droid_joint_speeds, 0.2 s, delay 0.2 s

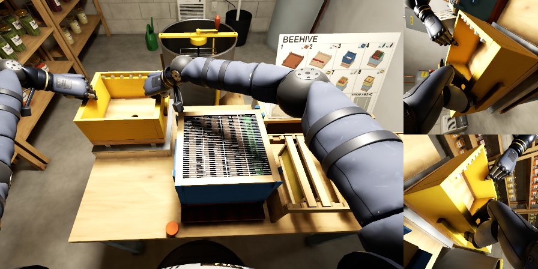R joints 82 0 -100 56 89 -31 -44, 666 136 207, 50 -1 -87, 0 100 -1, 5, tips 13 32 124, 16 61 125, 6 44 67, -9 40 60, -21 40 54. L joints 50 39 -18 52 82 -81 -112, 667 397 208, 50 0 -87, 0 100 -1, 4, tips 15 -34 124, 15 -62 125, 7 -44 66, -9 -41 58, -21 -40 53. Torso joints 702. Base. Camera 124 -2 704, 59 -2 -81, -4 -100 0

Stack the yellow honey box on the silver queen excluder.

[0.26, 0.06, 0.10, 0.15, 0.09, -0.22, 0.09, 1.00, 0.000, 0.000, 0.000, 0.000, 0.000, 0.000, 0.000, 0.000, -0.012, 0.002, 0.004, -0.007, -0.001, 0.004, -0.007, 0.21, 0.08, 0.00, 0.15, -0.01, -0.22, 0.26, 1.00, 0.000, 0.000, 0.000, 0.000, 0.000, 0.000, 0.000, -0.005, -0.003, -0.002, -0.004, -0.005, -0.001, -0.003, -0.005, -0.010, 0.000, 0.000, 0.00]
